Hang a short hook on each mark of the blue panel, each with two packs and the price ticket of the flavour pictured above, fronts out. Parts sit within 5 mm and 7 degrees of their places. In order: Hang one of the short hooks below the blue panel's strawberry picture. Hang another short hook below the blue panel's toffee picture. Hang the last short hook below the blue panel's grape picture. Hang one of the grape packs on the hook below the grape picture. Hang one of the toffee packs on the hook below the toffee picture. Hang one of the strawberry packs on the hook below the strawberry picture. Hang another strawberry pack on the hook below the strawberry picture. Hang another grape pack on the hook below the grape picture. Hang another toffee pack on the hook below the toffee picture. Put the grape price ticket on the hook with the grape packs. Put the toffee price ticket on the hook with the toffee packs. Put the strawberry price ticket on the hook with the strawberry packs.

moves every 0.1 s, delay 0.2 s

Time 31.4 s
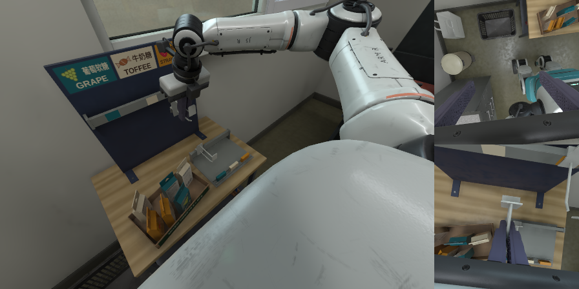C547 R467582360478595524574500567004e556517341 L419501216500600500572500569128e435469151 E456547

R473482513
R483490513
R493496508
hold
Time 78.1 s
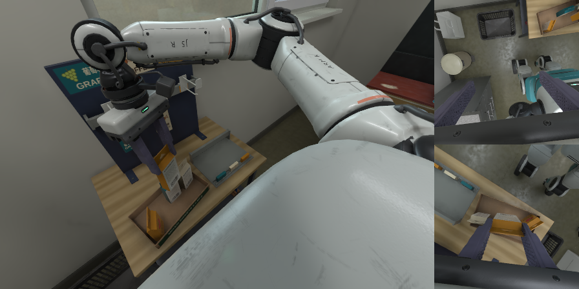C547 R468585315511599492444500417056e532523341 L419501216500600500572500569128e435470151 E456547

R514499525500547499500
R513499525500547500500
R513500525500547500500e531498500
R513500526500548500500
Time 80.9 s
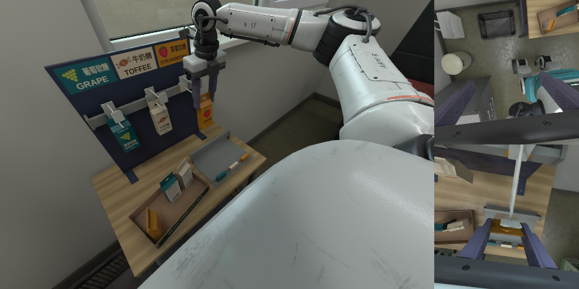C547 R486584381490599510573500568056e561523342 L419501216500600500572500569128e435470151 E456547

R491500510
R493500509
R493502508
R493504507
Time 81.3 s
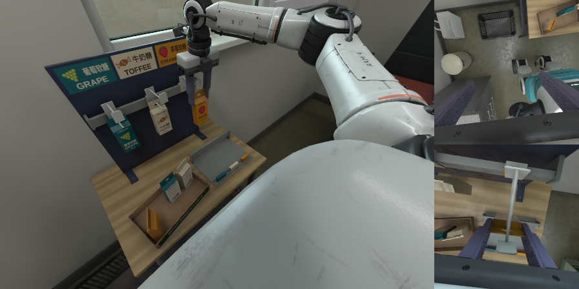C547 R482584386491599510574500568056e554523343 L419501216500600500572500569128e435470151 E456547

R493504507
R493503507
R493502508
R490500511
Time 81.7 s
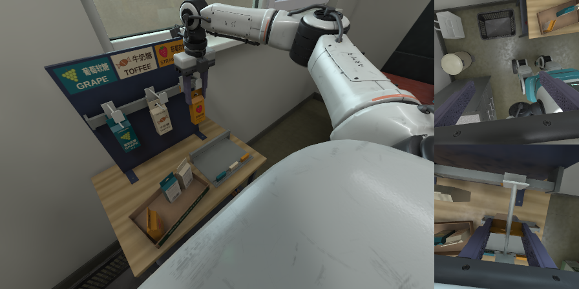C547 R479585389491599510574500568056e549524343 L419501216500600500572500569128e435470151 E456547

R488499513
R487500513
R489500513
R492501510
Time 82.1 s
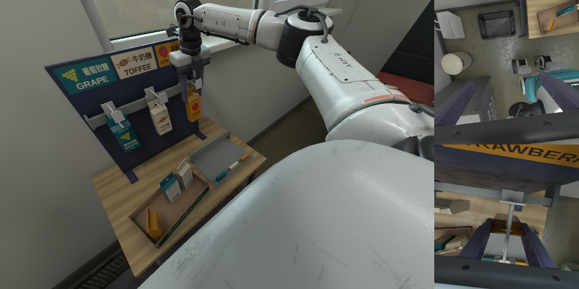C547 R474586394491599510574500568056e541524343 L419501216500600500572500569128e435470151 E456547

R495503506
R497503503
hold
hold
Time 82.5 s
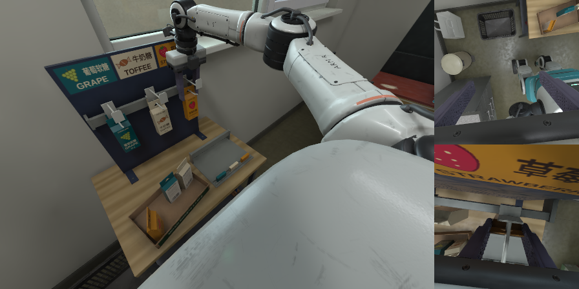C547 R472587397491599510574500568056e535525342 L419501216500600500572500569128e435470151 E456547

hold
R500500500500500500517
hold
hold
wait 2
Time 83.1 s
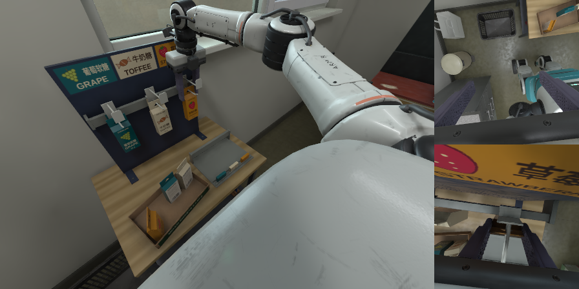C547 R471587397491599510574500568060e535525342 L419501216500600500572500569128e435470151 E456547

hold
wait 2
R506499494
R513498486
R523496476
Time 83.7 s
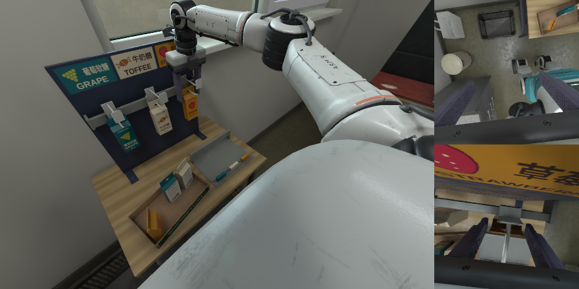C547 R472587396491599510574500568073e537525342 L419501216500600500572500569128e435470151 E456547

R530495468e550494499
R533495463e551496496
R531495461499499500500e547498493
R520497459499495501500
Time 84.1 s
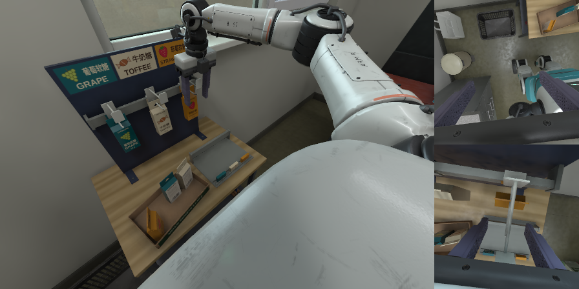C547 R484585383490599511574500568073e557523342 L419501216500600500572500569128e435470151 E456547

R505501455499490501500
R489505450500484500500
R477506446501480501500
R471507443500478502500
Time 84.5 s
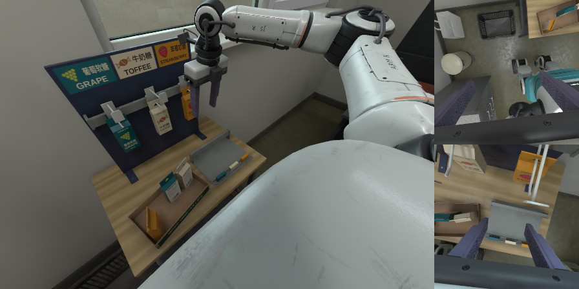C547 R487585364487599510563500578073e568523340 L419501216500600500572500569128e435469152 E456547

R470508442500478502500
R470509442500478502500e477496504
R470508442500478502500e473495504
R470507442500477503500e469496503
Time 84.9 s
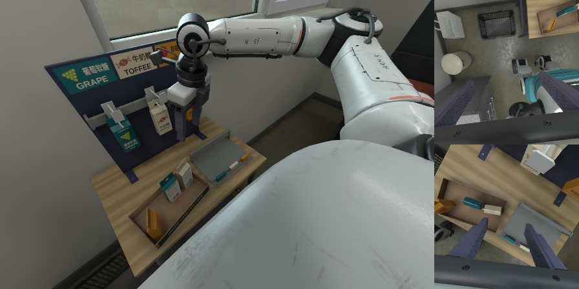C547 R474588339482598507535500594073e561523342 L419501216500600500572500569128e435469151 E456547

R470508442500477503500
R471508441500478503500
R471508442499478503500
R472513444499478502500
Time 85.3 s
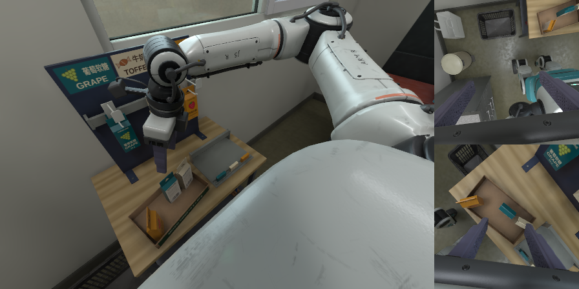C547 R461591313477597501501499600073e546522343 L419501216500600500572500569128e435469151 E456547

R475519449499480502500e458506495
R482531463499486502500e469513496
R490541480499493502500e481521498
R496537492499497501500e490520499
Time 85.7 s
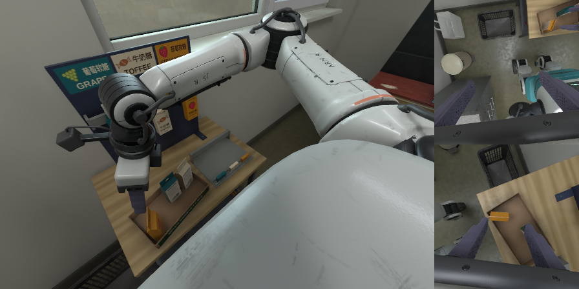C547 R451600292476597494473499596073e528525341 L419501216500600500572500569128e435470152 E456547

R499525499
R500512500
hold
R500500501
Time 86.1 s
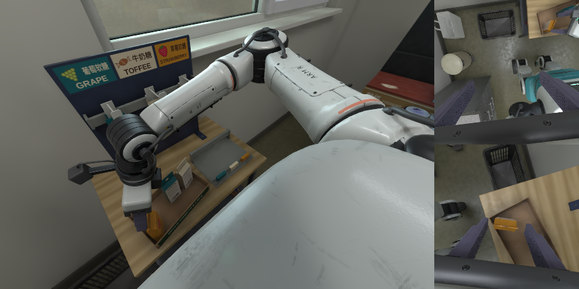C547 R450612290475597492470500596073e525531340 L419500216500600500572500569128e435469152 E456547

hold
R500501500
R501507500
R501514500
R501519500
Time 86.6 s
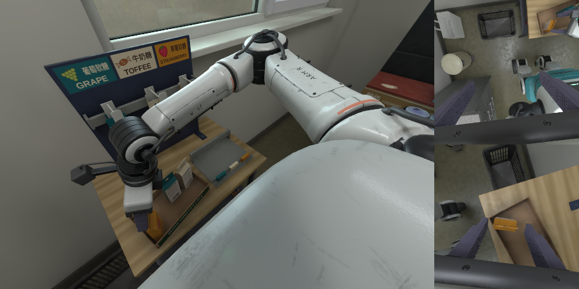C547 R450613290475596492470500596073e525532341 L419501216500600500572500569128e435469152 E456547

R501522500
R500524501
R500525500
R500522500
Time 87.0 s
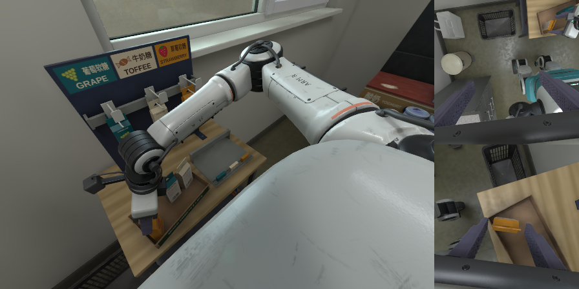C547 R450622290475597492471500596073e524537340 L419500216500600500572500569128e435469152 E456547

R500516500
R500509500
hold
hold
